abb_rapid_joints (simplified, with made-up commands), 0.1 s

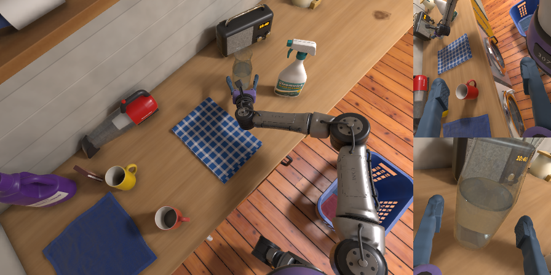R joints 76 75 -97 84 6 -67 -73, 545 -723 85, 47 -85 -25, -88 -48 0, 100. L joints 81 29 -31 118 -65 88 -23, 316 50 378, -10 -79 -60, -89 35 -31, 100. Torso joints 220. Camera 329 -192 897, 25 -27 -93, -87 -48 -10
T_ROB_R: MoveAbsJ [75.9,75.3,-96.8,84.1,6.2,-67.0,-73.5], v10, fine, tool0;
T_ROB_R: g_MoveTo 100.0;
T_ROB_L: MoveAbsJ [81.0,29.1,-30.9,118.3,-64.9,88.0,-23.1], v10, fine, tool0;
T_ROB_L: g_MoveTo 100.0;
Set_torso [219.7];

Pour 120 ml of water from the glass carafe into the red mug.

T_ROB_R: MoveAbsJ [75.9,73.5,-97.2,78.2,6.5,-62.6,-73.6], v300, fine, tool0;
T_ROB_L: MoveAbsJ [81.2,29.1,-30.9,118.2,-64.8,88.1,-23.0], v10, fine, tool0;
